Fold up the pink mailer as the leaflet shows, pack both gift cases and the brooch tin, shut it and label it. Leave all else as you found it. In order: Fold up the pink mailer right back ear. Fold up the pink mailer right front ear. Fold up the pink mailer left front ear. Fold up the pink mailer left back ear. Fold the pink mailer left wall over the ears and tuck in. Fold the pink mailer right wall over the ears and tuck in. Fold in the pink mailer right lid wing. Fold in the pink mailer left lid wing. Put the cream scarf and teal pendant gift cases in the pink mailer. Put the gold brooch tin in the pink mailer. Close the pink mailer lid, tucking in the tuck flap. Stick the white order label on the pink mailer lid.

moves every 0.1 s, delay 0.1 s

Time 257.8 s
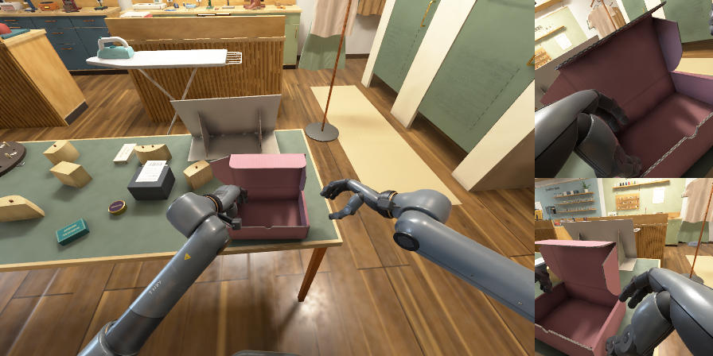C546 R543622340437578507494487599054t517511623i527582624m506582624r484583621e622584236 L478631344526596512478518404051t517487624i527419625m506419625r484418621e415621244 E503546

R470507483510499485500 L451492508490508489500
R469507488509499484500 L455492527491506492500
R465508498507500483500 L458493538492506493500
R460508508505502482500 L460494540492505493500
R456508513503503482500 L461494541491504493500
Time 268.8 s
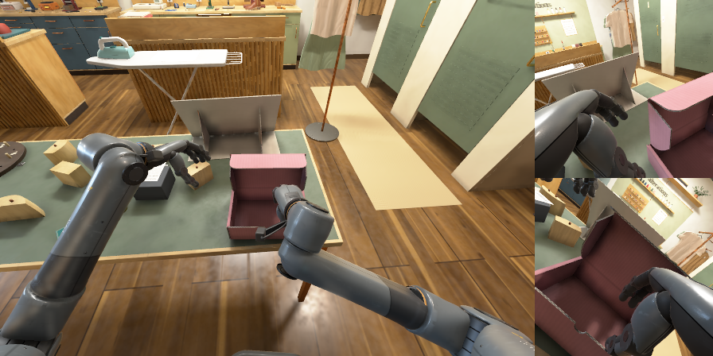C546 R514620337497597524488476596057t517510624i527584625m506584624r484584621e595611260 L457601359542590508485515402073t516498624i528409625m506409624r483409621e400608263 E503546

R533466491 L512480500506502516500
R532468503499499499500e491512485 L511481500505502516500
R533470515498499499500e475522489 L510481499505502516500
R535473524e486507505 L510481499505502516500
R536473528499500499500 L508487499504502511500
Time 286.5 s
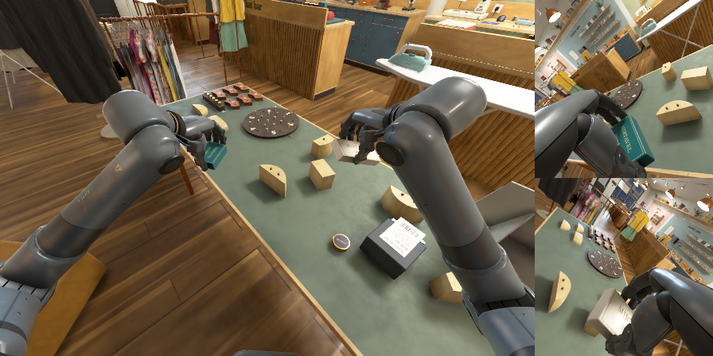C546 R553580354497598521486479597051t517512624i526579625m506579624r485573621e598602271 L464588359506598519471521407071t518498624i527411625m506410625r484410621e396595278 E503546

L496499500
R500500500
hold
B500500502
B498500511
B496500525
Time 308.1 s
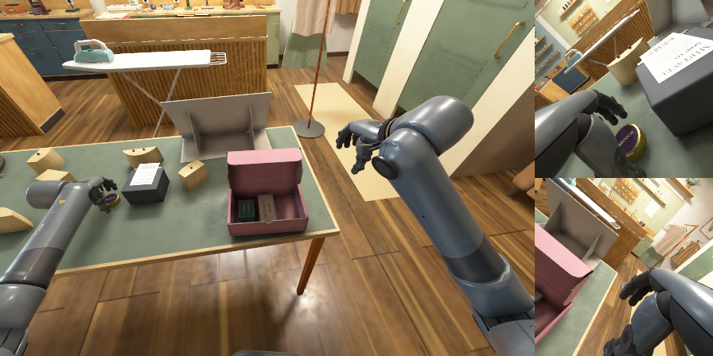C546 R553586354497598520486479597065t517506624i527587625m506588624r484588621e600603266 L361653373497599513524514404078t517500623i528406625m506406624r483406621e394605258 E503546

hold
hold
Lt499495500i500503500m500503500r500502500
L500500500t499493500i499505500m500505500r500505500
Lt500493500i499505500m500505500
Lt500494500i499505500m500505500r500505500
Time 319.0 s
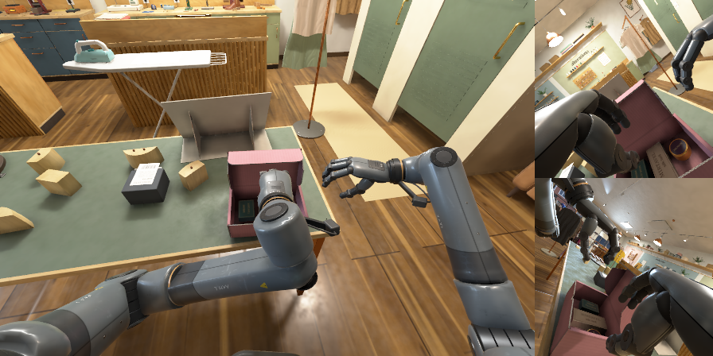C546 R550614350442581508422441520051t517513624i527580625m506581624r484582621e596611259 L507601339499592540504540408036t517478623i526427624m506426624r485425621e433614284 E503546

R498515500504483504500 L486476536497500500500e501488516
R496520499503485504500 L486477538498500500500e501487517
R493527499502488503500 L486477538498501500500e501486517
R488537499 L486477537498501500500e502485518
R484542499500498500500 L487478535498500499500e502485517
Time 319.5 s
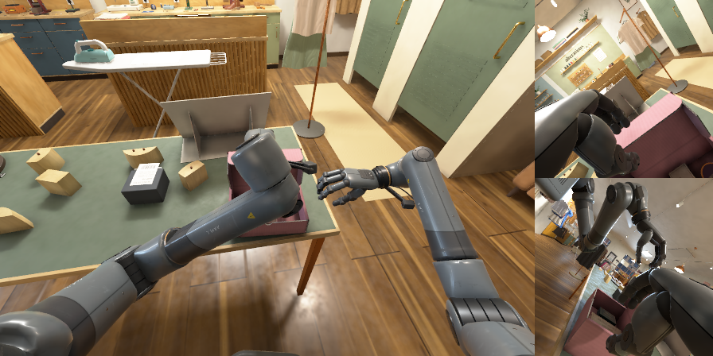C546 R546628349435576498424435498051t517513624i527580625m506581624r484582621e591610267 L500588359499594535503535406039t517481623i526426624m506426624r485425621e434606293 E503546

R489528498 L492486521499500499500
R496509499
hold
hold
hold
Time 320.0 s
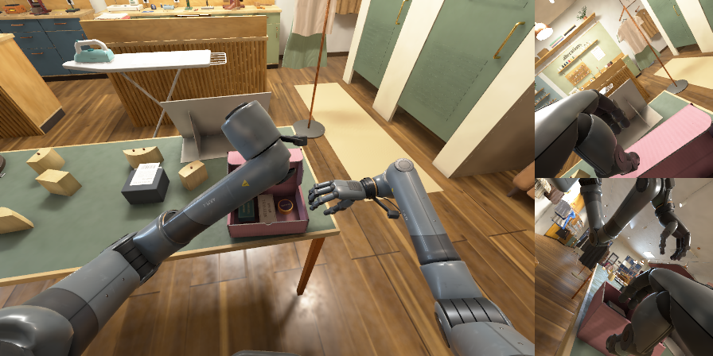C546 R543635349436576498424436497051t517513624i527580625m506581624r484582621e589611268 L498585365499594534503534406039t517481623i526426624m506426624r485425621e434604296 E503546

hold
R500500501 L500501501
hold
R500500500
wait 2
R498509500500499500500 L500508512500499500500
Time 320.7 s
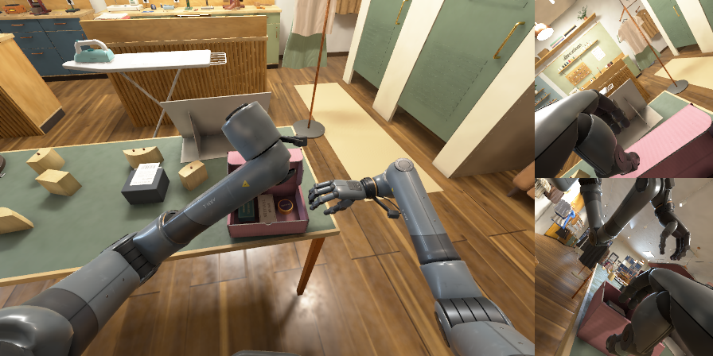C546 R543635349436577498423436498051t517513624i527580625m506581624r484582621e589611268 L498585365499594534503534406039t517481623i526426624m506426624r485425621e434604296 E503546

R496517500500497500500 L500516521500497500500
R495518501 L500520516
R496514500 L500522505499499500500
R497507499 L500523497493500500500
L500524493488500499500
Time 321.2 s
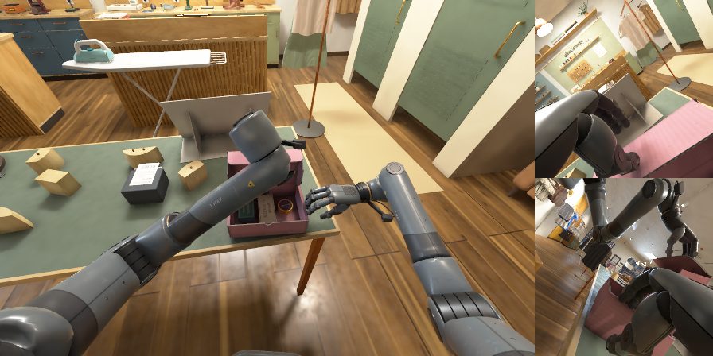C546 R541642350435576496424435495053t517513624i527582625m506583624r484582621e586611270 L498595370498595532506532405039t517481623i526426624m506426624r485425621e434606294 E503546

R498504499500500499500m500498500 L500526489489500499500
L501525485494500500500
Rm500497500 L502522480499500500500t500501501e491511485
Ri500498500 L501520477503500500500t500502501
Rm500496500 L501521476504500500500
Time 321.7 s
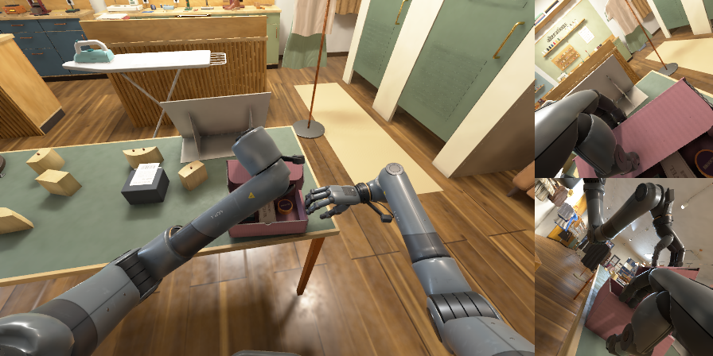C546 R541642350435576496424435495053t517513624i527582625m506583624r484582621e586611270 L499607362499598521506521402039t517481624i526425624m506425624r485425621e432611287 E503546

Ri500498500 L501522477504500501500
Ri500498500m500496500 L501524478507500501500
Ri500498500m500496500 L501526480509500501500
Rm500495500 L501528483508500501500t499499500
Ri500498500 L500529487508500501500t499498500m500501501
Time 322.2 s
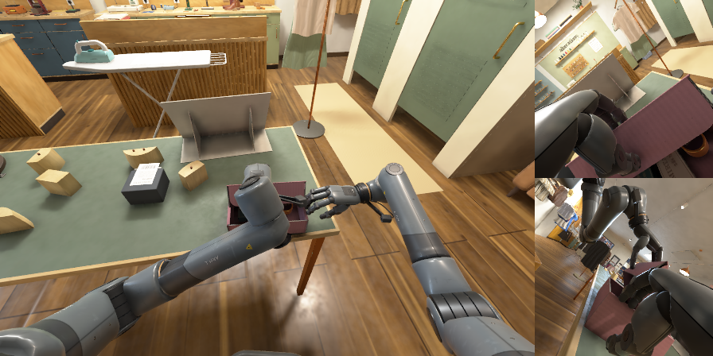C546 R541642350435576497424435495053t517513624i527581625m506582624r484582621e586611270 L500617351498595532506532405043t517484624i526425624m506425624r485425621e426616277 E503546

Ri500498500 L500531489507500501500t500497500i500501501e486503484
L500530491505500500500t500496499
L500519496503500500500t500496499
Rm500495500 Lt500496499i500501500
Lt500496499
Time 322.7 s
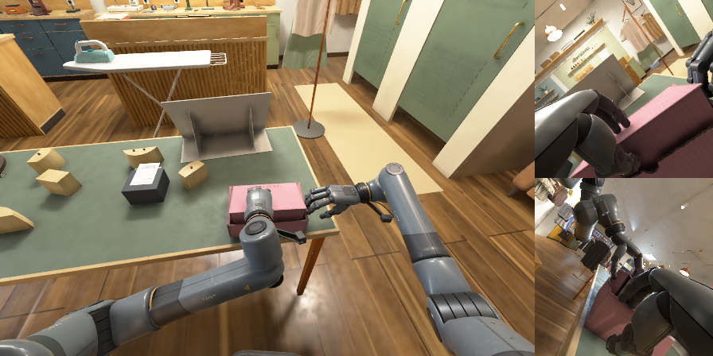C546 R541641350435576497424435495052t517513624i527581625m506582625r484582621e586611270 L500631345497590543506543410042t516483624i526425625m506424625r485425621e421618269 E503546

Lt501495499m500502499
L500502501t501498499i500498499m500499499r500497500
L500503498t501504500i501491499m500493499r499492500
L500503495t501512500i502484499m500488500r499487500
L500503494t500514500i502484499m500486499
L500503493t500509500i501492500m500489500
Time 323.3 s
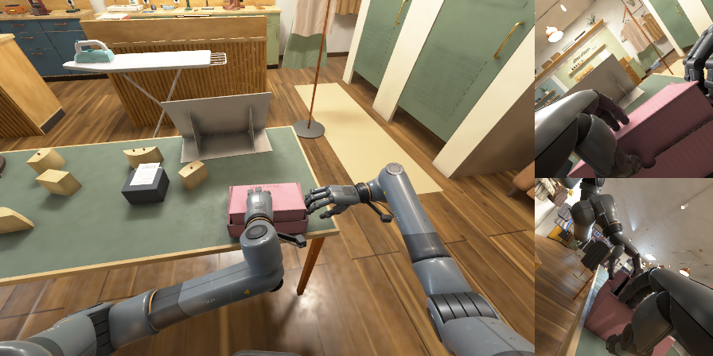C546 R541641350435576497424435495052t517513624i527581625m506582625r484582621e586611270 L500631343497590543505543410060t517490623i527413624m506414624r484415621e420619268 E503546

Rm500495500 L500503492t500503500i500500501
L500502492i500503500
L500503492i500505500m500501500
Ri500499501 L501504492i499505500m500504500
L501508494i499505501m500505500
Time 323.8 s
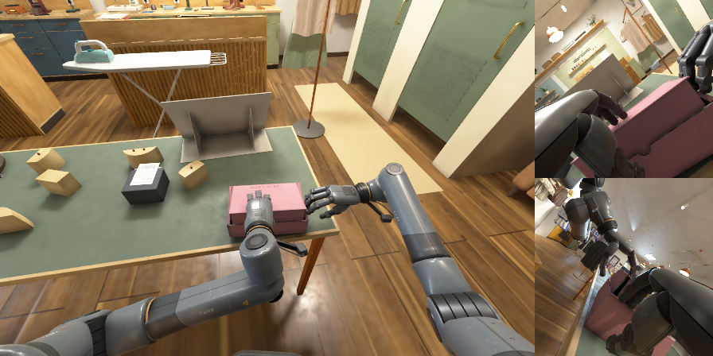C546 R541641350435576497424435495052t517513624i527581625m506582625r484582621e586611270 L500632339498590543506543410072t517496623i528408624m506406624r484411621e420619265 E503546

L500511495
Rm500494500 L500513495i500505500m500503500
R501501500 L500513496i500504500e496499498
R507484500 L500512496
R512466501499502498500i500499499m500495499 L500511497m500502500
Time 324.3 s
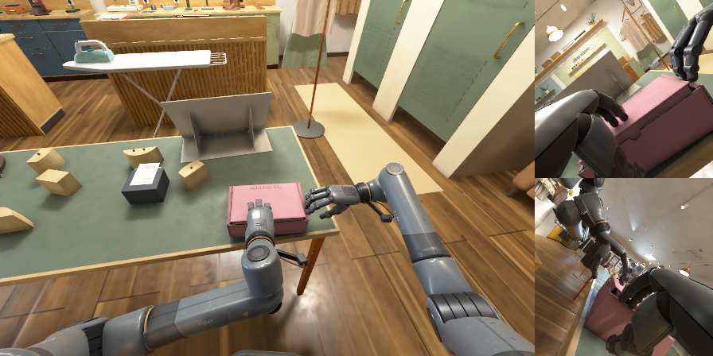C546 R542641350435576496424435495050t517513624i527580626m506579625r484582621e587611269 L500638335498590543506543410068t517496623i527413625m506410624r484411621e418619263 E503546

R511462501498508497500i500501499m500502500 L500510498
R507468500497514496500m500504500 L500508498
R503471500497517495500m500504500 L500507499m500503501
R502471501496517495500 L500509500i500501500
R502472502496517496500 L500511501m500505501
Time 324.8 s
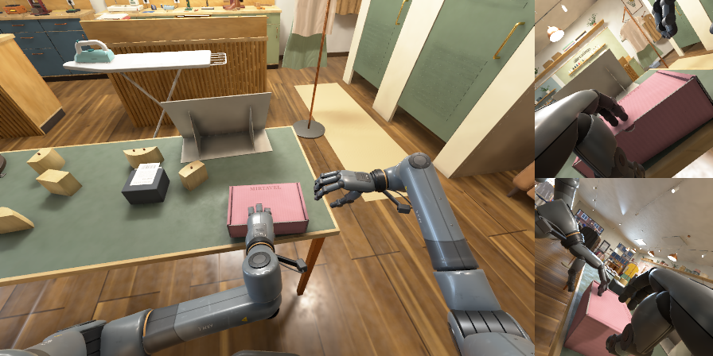C546 R546622351441581506421441515051t517513624i527581625m506580625r484582621e594612260 L500641335498590544506544410069t517496623i527412625m506409624r484411621e418620262 E503546

R503472503496517496500m500501500 L500513501i500502501m500506501
R503473503496517495500 L499513501m500507501
R503474504496517495500 Lm500508501
R502477504496517496500 Lm500510501
R502481503496517496500 Li500504500m500511501
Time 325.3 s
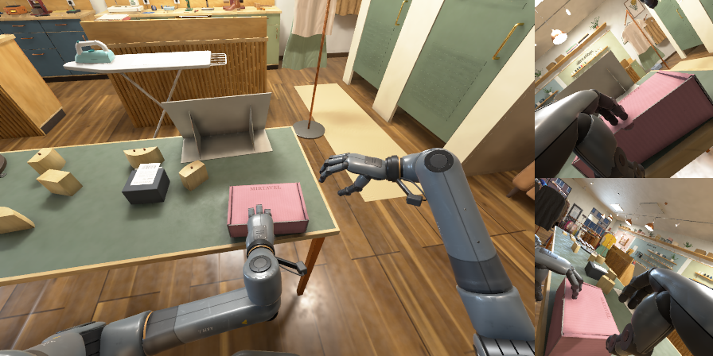C546 R548607352453586517426451545052t517513624i527581625m506581624r484582621e599611254 L500642335498589546506546411071t517496623i528410625m506407624r484411621e418620262 E503546

R502485503496517495500 Li500505500
R502488503496517495500 Lm500512501
R502488503496517495500 Lm500513501
R502488504496517495500 Lm500513501
R502488504496517495500 Li500505500m500514501
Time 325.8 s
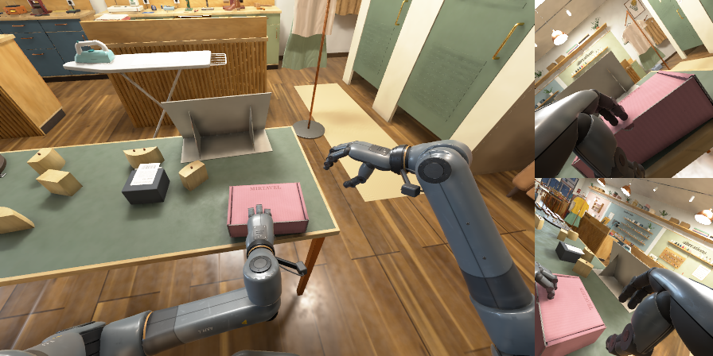C546 R550599352468592523440461570052t517513624i527581625m506581624r484582621e602608252 L500642335498589546506546412070t517496623i527411625m506407624r484411621e418620262 E503546

R502488503496518495500e499499507
R502489503496518495500 Lm500515500
R502488504496517495500 L500512502m500515500
R503488504496517495500 L500509502m500516500
R503488504496517495500 L500506501
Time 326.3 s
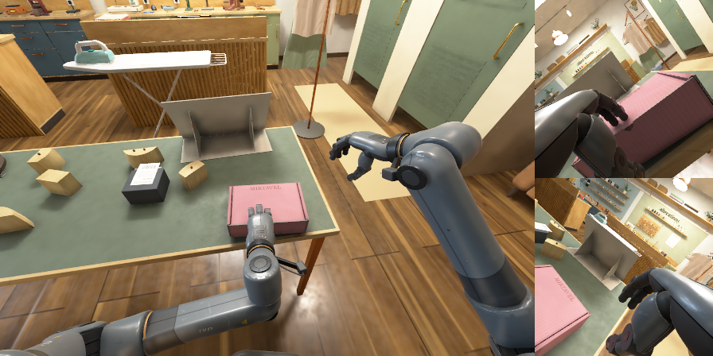C546 R552592353484596524464472589052t517513624i527581625m506581624r484582621e603606258 L501642335497589546506546412069t517496623i527412625m506409624r484411621e418620262 E503546

R502488504496517495500 L500503501m500516500
R502489503497516495500 L500501500
R501493501498510497500 L500499500m500515499
L500493499i500499500
L499475496i500497500m500511499e500498505
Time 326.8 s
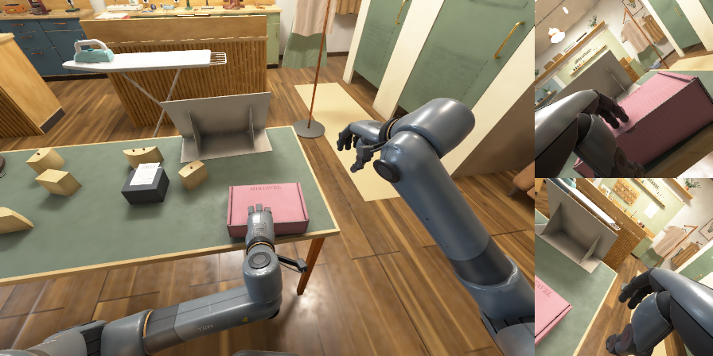C546 R553586353497598521486479597052t517513624i527581625m506581624r484582621e602602266 L500640335497590544505544410063t517496623i527415625m506417625r484411621e419620262 E503546

L496456497498501500500i500497500m500500499e500497509
R500500500 L486451506497504500500i500498500m500490500e493493511
L475456515495506500500m500488500e483488511
L468459521494508500500i500499500m500491500e477483511
L465462523494509501500
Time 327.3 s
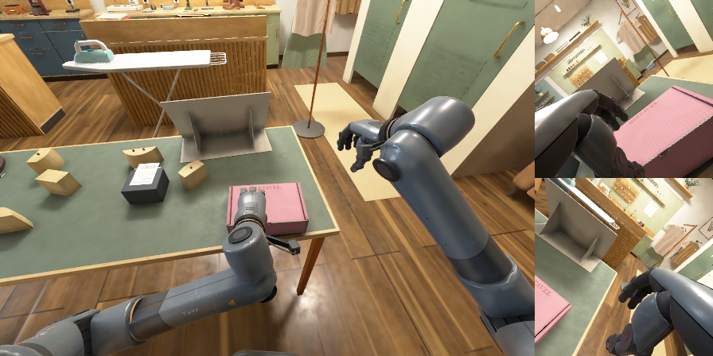C546 R553586353497598521486479597052t517513624i527581625m506581624r484582621e602602266 L493618338500593538499538407066t517495623i527412625m506414624r484411621e412615267 E503546

L465464524494509501500
L466464524494508500500
L466463524494508500500
L465463524494509501500
L465464524494509501500
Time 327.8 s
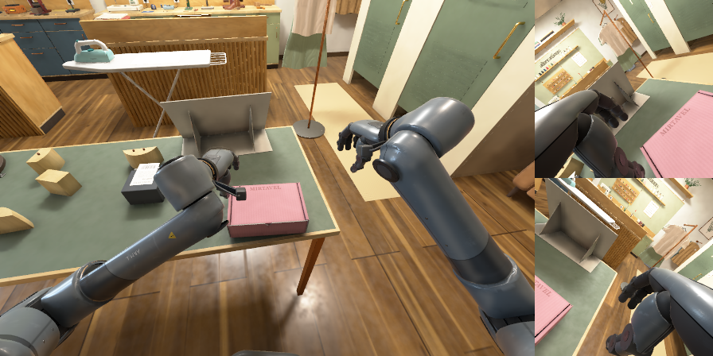C546 R553587353497598521486479597052t517513624i527581625m506581624r484582621e602602266 L474599352504596526483527405068t517495623i527411625m506412624r484411621e402604274 E503546

L468467522495508500500e488478515
L481479513497505500500
L494493504
hold
hold
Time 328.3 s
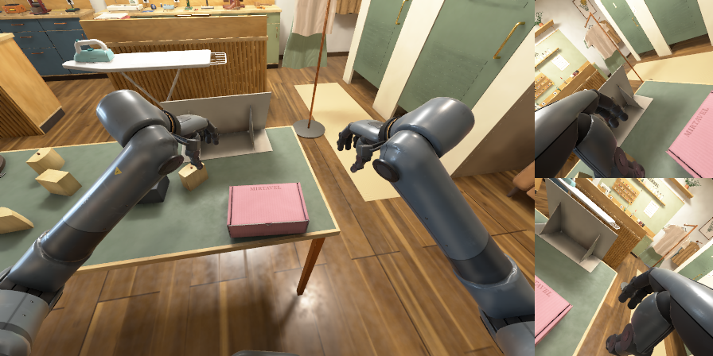C546 R553587353497598521486479597052t517513624i527581625m506581624r484582621e602602266 L463587359505598520473521406068t517495623i527411625m506412624r484411621e399598278 E503546

hold
hold
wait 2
B500500501
B501500505
B502500511
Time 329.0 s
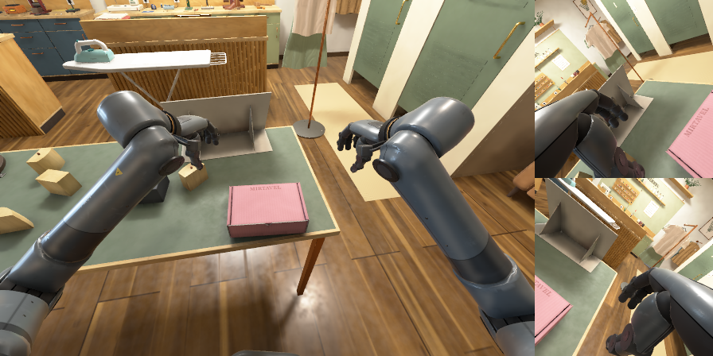C546 R553586353497598521486479597052t517513624i527581625m506581624r484582621e602602266 L463588359505598520473521406068t517495623i527411625m506412624r484411621e399598278 E503546

B503500518
R499501500 B504500524
R498500500 L499500500 B505500529
B506500534
L499500500 B507500539
